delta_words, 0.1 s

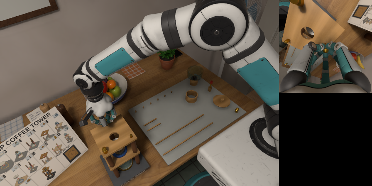R -208 640 453, 0 100 0, -22 0 97, 8, tips 0 -12 146, 13 -4 146, 8 10 146, -6 9 147, -11 -3 146. Base. Camera 949, -8 73 68, 99 10 0

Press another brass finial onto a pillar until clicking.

R down 11 open 5t501520487i472509479m483475477r518476478l526509480 B500500500
